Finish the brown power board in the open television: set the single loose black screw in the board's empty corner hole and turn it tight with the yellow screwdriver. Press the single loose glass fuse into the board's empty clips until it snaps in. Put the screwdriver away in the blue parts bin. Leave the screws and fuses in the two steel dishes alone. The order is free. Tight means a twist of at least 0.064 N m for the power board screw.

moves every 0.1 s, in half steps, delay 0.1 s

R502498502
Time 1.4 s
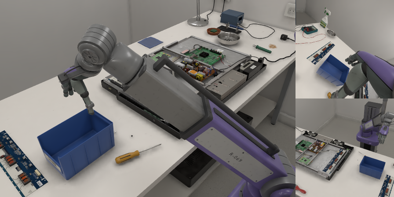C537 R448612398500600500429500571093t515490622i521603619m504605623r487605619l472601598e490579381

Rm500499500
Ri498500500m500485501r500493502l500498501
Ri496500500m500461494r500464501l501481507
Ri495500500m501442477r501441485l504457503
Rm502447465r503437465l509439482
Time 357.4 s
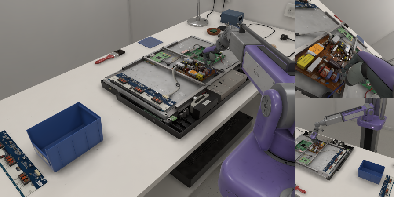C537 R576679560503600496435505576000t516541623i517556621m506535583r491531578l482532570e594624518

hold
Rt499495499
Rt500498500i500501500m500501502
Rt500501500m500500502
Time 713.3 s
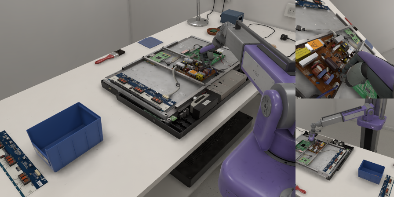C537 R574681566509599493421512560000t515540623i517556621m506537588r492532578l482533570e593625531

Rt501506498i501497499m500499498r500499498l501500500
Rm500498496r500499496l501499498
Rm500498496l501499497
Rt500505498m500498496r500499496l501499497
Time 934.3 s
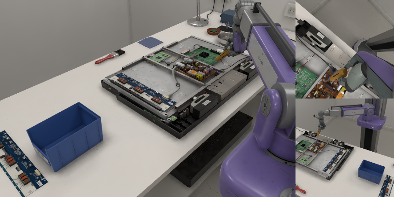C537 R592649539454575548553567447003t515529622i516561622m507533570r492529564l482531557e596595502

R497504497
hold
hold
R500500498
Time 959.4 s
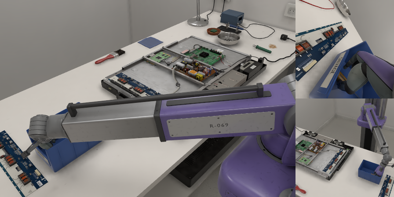C537 R403692427523596515430506571019t515521622i515574623m506536584r491531576l482532569e438635399

Rm500501503
Rr500500502l500501502
hold
Rm500500501r500500501l501500501
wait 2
R502480500
R502458500
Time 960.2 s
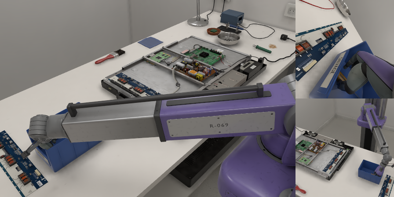C537 R403691427523596515430506571019t515521622i515574623m507536587r491532578l482532570e438634399

R504434499
R504420499
R502410500
R502410500
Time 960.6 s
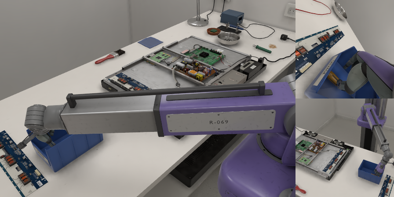C537 R403677427523596515430506571019t515521622i515574623m507536587r491532578l482532570e439621399

R502410500
R502412500
R502422502
R504434501
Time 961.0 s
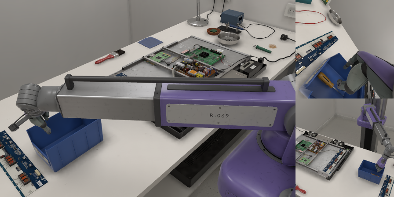C537 R403658427523596515430506571019t515521622i515574623m507536587r491532578l482532570e439605399

R502452500
R502466500
R502480500
hold
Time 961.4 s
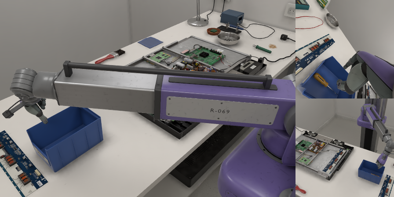C537 R403649427523596515430506571019t515521622i515574623m507536587r491532578l482532570e439599399

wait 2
R502498502t500499500i500502500
Rt500493502i500509500
Rt499482502i500519498
Rt500474500i501525496
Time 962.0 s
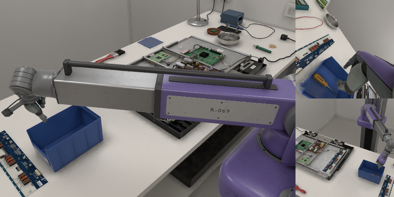C537 R403649427523596515430506571025t515517623i515579623m507536587r491532578l482532570e439599399

Rt500476498i501521495
hold
hold
hold
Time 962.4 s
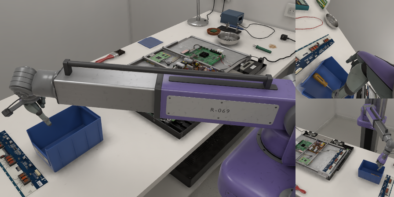C537 R403649427523596515430506571064t515491622i516603619m507536587r491532578l482532570e439599399

Rt500499500
R508498510t500505500i500497501
R517500531t500508500i500494502
R529502557t500511500i499491502
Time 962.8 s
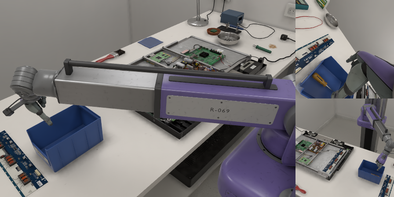C537 R405650431523596515430506571057t515496622i516599620m507536587r491532578l482532570e440599401

R540504581498500500500t500510499i499490502
R547506596496502501500t500511493i499490498
R548506600t500511488i500491494
R547506598498500502500t500509487i500491488
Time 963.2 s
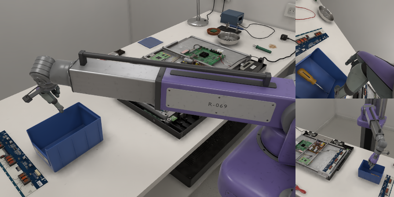C537 R413651448523596513430507571038t515509616i515588619m507536587r491532578l482532570e448600418

R547506598497500503500t501509490i501491486
R547506598t502510493i502490489
R549506598498502500500t502511495i502490494
R553506595498502500500t501511497i501489498
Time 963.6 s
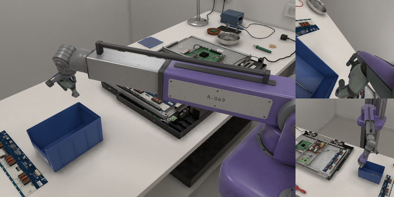C537 R423653470522597510430508571021t517521605i516576605m507536587r491532578l482532570e457601437

R558506592498500500500t500511499i501490500
R564506589498500500500t500511500i501490500
R568506588498502500500i501490499
R571506585498502500500i501495499
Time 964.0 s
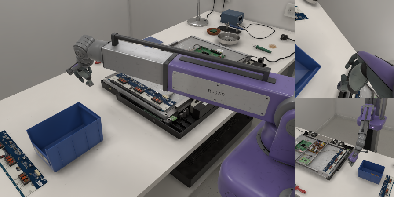C537 R435655489522597508431509572002t517533604i518564605m507536587r491532578l482532570e468603454

R575506582498500500500t501504500i501495499
R574506580498500502500t501500500i500499500
R577506582498502502500t501497498i501495498m500499498r500499498l501500499
R576506578496502501500t499497500i500498500m499500500r500500499l501500500
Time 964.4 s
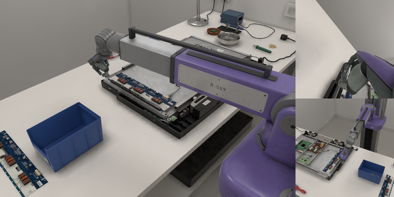C537 R453657508521598506431510572000t518534604i519559604m507536586r491531578l482532570e482604470

R576506578t499502500m500500501
R577506576498500500500t500501500i500499500m500501501
R583506572498500500500t501504498i501496498m500499498r500499497l501500498
R588506567498500500500t500502500i500500499m500501500r500499500l500501501
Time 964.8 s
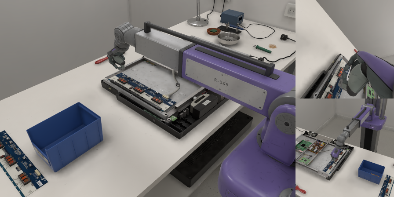C537 R467659523520598503431512572000t518536603i519557603m506536586r491531577l482532570e496605485

R589506563498502500500t500501500i500500499m499500500l500500501
R591506560498502500500t499501501i499502501m500501502r500500501
R594506558498502500500m500500501
R595506553498500500500i500501501
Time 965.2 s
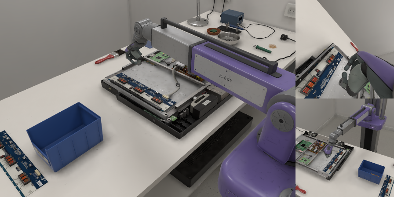C537 R487661536520598501432513572000t517537604i519557603m506536587r492531578l481532570e512607497

R595508551498500500500l501501500
R595508553496502501500
R597506553
R598506549498500500500
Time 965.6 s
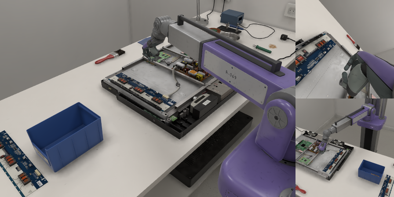C537 R507662547519598499432514572000t517538604i519558604m506536587r492531578l482532570e530608508

R599508544498500500500
R602508540496502499500
R603508533
R604506529498500500500
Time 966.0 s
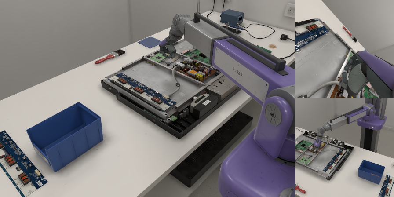C537 R528665556519598496432516572000t517538604i519558604m506536587r492531578l482532570e548609516

R605506525498500500500
R607506524
R605508523498502500500
R605508523496502501500
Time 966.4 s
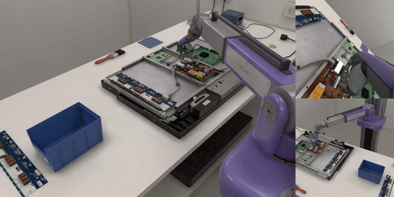C537 R551666562518598495433516572000t517538604i519558604m506536587r492531578l482532570e568611522

R605510523
R594514521498500498500
R581520515498500498500
R555526511498500500500
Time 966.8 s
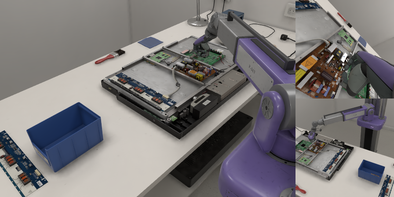C537 R572671566517598492433518572000t517538604i519558604m506536587r492531578l482532570e585614527

R532530505
R513522503
R504510499
hold
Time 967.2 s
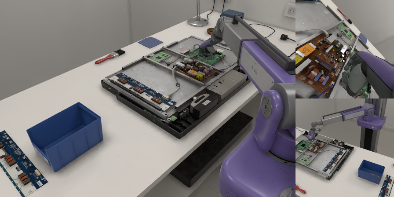C537 R575675567517598492433518572000t517538604i519558604m506536587r492531578l482532570e589618529

hold
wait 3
R498498498
hold
R498498498
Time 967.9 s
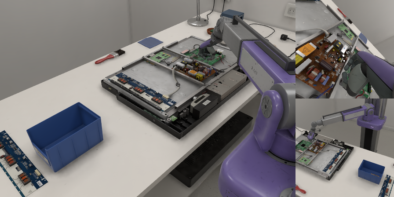C537 R575675567517598492433518572000t517538604i519558604m506536587r492531578l482532570e588618528

hold
R500498498
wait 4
R500504498t500501500
R500508498
R500514498500500498500
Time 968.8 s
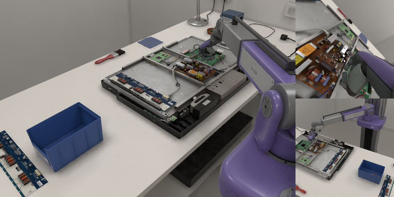C537 R575676567517598492433518572000t517538604i519558604m506536587r492531578l482532570e588619528

R500520498
R498522500502500498500
R498520500
R500518498
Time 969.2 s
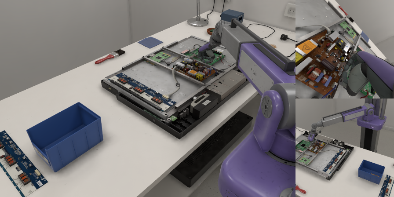C537 R575681567519598492433518572000t517539604i519558604m506536587r492531578l482532570e587623528

R500516498
R500512498
R500506498
R500502498
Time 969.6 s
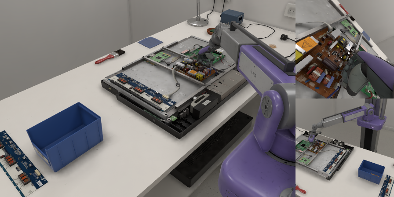C537 R574684567519598492433518572000t517539604i519558604m506536587r492531578l482532570e587625528

hold
R500498500
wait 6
R500500498502500500500
R500504498
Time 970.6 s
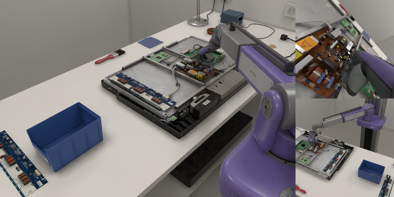C537 R574684567519598493433518572000t517539604i519558604m506536587r492531578l482532570e587626528

R500504498
R500502500
hold
R500500498
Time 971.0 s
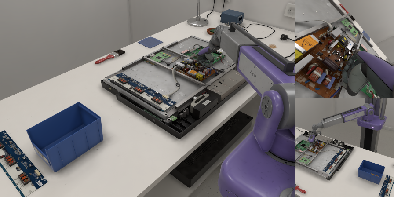C537 R574685567519598493433518572000t517539604i519558604m506536587r492531578l482532570e587626528

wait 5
R500500498
hold
R502502498
hold
R500502500500498500500
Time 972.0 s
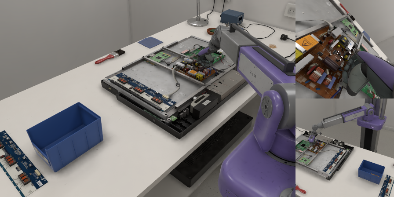C537 R574685567519598493433518572000t517539604i519558604m506536587r492531578l482532570e587627528

R500498500500500500500
hold
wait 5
R500498498500498500500
hold
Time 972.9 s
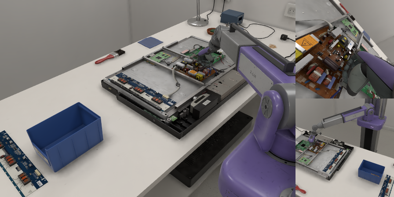C537 R574685567519598493433518572000t517539604i519558603m506536587r492531578l482532570e587627528

hold
R502500500500502500500
hold
hold
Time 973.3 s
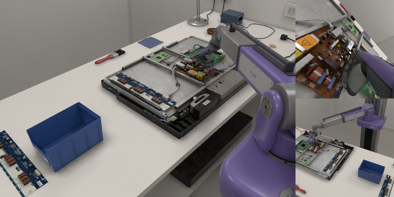C537 R574685567519598493433518572000t517539603i519557603m506536587r492531578l482532570e587627528

R500500498
hold
Rt500500499i499500500
hold
hold
Rt501500501i500500501
Rt500500501
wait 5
Ri499501500
Ri499502501
R500502500
hold
R500500500502500502500
Rt500499500
hold
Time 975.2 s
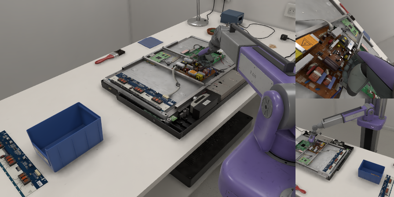C537 R574685567518598494433517572000t517539604i519557603m506536587r492531578l482532570e587627528

hold
hold
Rt501499501i499503501
hold
hold
Ri499503502
R500502498
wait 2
Rt500502500i500498500
Rt500504500i501496499
hold
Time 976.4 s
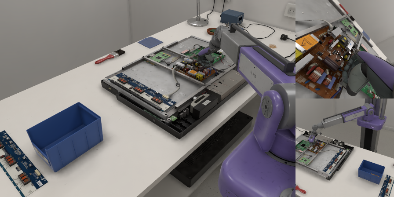C537 R574686567518598494433517572000t518540604i519555603m506536587r492531578l482532570e587627528

hold
Rt500499499
R502502500t500501497i500497498m500499497r500499497l501499498
Rm500498496r500499496l501499496
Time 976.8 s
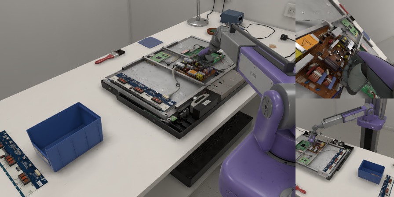C537 R574686567518598494433517572000t518540603i520554602m506536586r492531577l482532569e587627528

Rt501503498i501496498m500498496r500499496
Rm500498496r500499496l502499496
Rm500498496r500499496l502500496
Rt500504498m500498496r500499496
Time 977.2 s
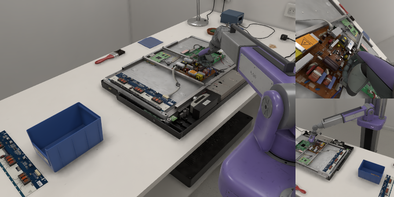C537 R574686567518598494433517572000t518540603i521553602m506534581r492530573l483531564e587628528

R500500498i500498499m500499496r500499496l501499496
R500498498m500499496r500499496l500499496
R500496498t501505498m501499496r500499496
R502492500m501499496r500499496
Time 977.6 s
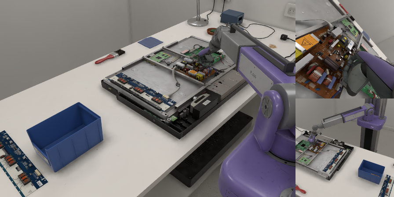C537 R574685567518598494433517572000t518540604i520553602m507532576r492528569l483530559e587627528

R502492500
R500492498t501505497m500500497r500500497l500501499
R500492498
hold
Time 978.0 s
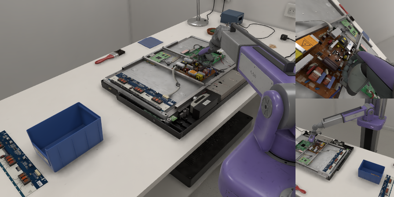C537 R574684567518598494433517572000t518541604i520553602m507532573r492528566l483531558e587626528

Rm500501498r500501498l501500500
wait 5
R500494498
R500490498
R500486498
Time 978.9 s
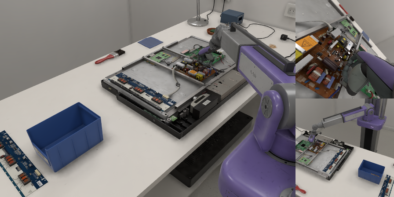C537 R574683567518598494433517572000t518541604i520553602m507533571r492529565l483531557e587625528

R501484496498500500500
R502486489497500503500
R503490485493502506500
R504494483493504506500
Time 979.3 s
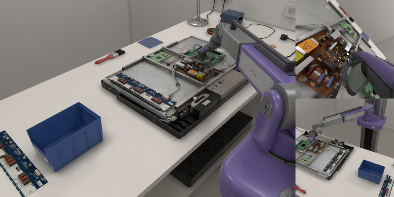C537 R575681565516598491433518572000t518541604i520553602m507533571r492529565l483531557e588623527

R504496483493504506500
R504498481493502506500
R504500483493502506500
R504504489495502503500
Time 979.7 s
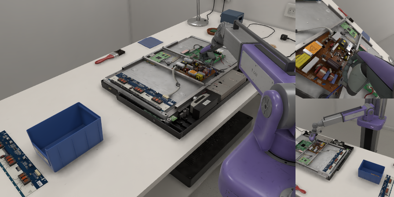C537 R575681561512598486434519573000t518541604i520553602m507533571r492529565l483531557e591623526

R503508493
R501508496
R499506496
hold
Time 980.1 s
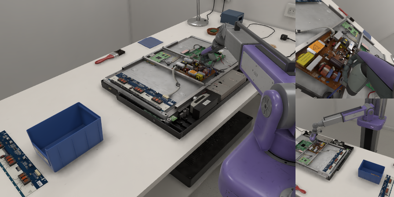C537 R576683561511598484434519573000t518541604i520553602m507533571r492529565l483531557e591624526

hold
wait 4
R502498500
R502500500t502505496i500498500r499501498
R502502500502502500500
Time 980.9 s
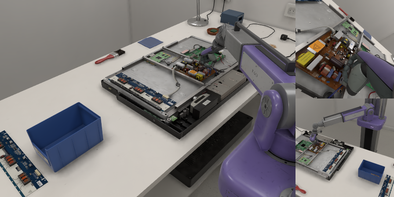C537 R576683561511598484434519573000t518541604i520553602m507533571r492529565l483531557e591625526

hold
R500500498500500500500
R500502498
hold
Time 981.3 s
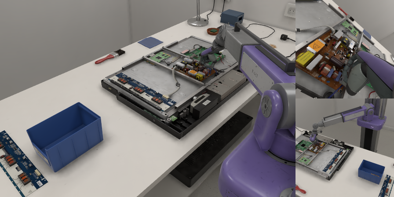C537 R576683561511598485434519573000t519541603i520554604m507533571r492529565l483531557e591625526

R500500500
R500500500t500505497i500496498r500500498
hold
hold
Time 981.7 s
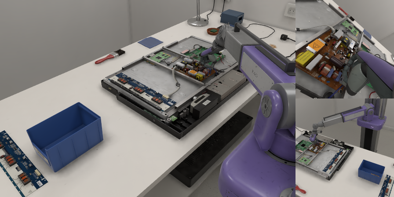C537 R576684561511598485434519573000t518541604i519554604m507533571r492529565l483531557e591626526

R500498498t500504498i501495497
hold
hold
hold
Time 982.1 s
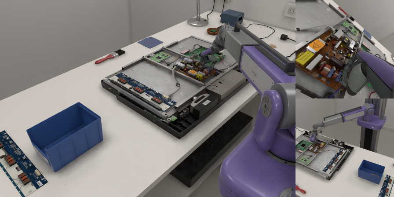C537 R576684561512598485434519573000t518540604i520553603m507533571r492529565l483531557e591626526

hold
hold
hold
hold
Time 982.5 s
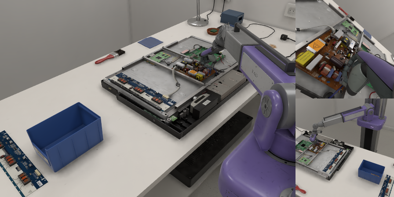C537 R576684561512598485434519573000t518540604i520553603m507533571r492529565l483531557e591626526

R500500498
hold
R500500500
hold
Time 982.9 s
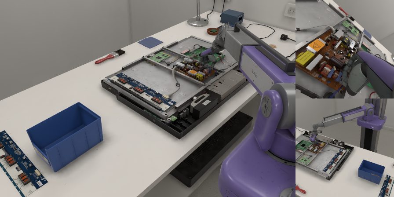C537 R576684561512598485434519573000t518540604i520553603m507533571r492529565l483531557e591626526

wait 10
R500498498
hold
hold
R500500498
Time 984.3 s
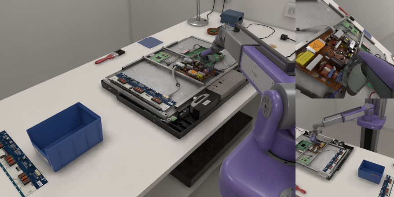C537 R576684561512598485434519573000t518540604i520553603m507533571r492529565l483531557e591626526

hold
hold
R500498498
hold
hold
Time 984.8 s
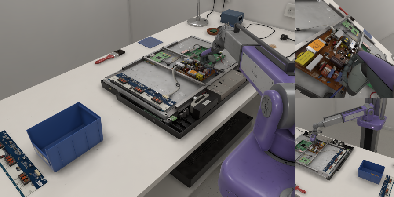C537 R575684561512598485434519573000t518540604i520553603m507533571r492529565l483531557e591626526

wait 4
R500500498
hold
hold
hold
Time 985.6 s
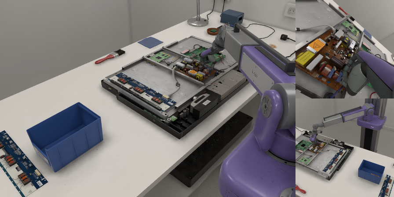C537 R575684561512598485434519573000t518540604i520553603m507533571r492529565l483531557e591626526

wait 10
R500500500
hold
R500502500
hold
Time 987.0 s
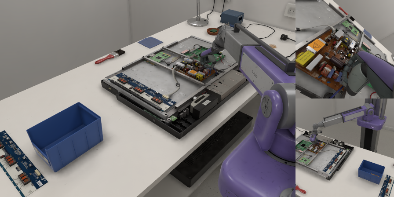C537 R575685561511598485434519573000t518540604i520553603m507533571r492529565l483531557e591626526

R500498500
hold
hold
hold
